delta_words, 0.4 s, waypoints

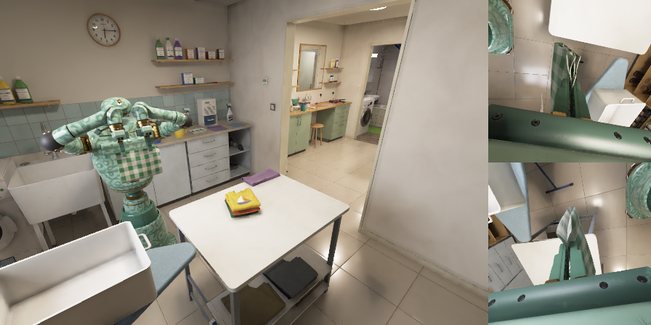R -627 409 1077, 16 96 -23, -58 28 77, 4. L -523 410 1158, 16 96 -23, 59 -28 -76, 4. Base. Camera 1637, -1 40 92, 100 2 0

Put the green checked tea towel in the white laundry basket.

R up 1 away 1 tipaway 0 close 2 L away 1 tipaway 0 close 2 B500488500
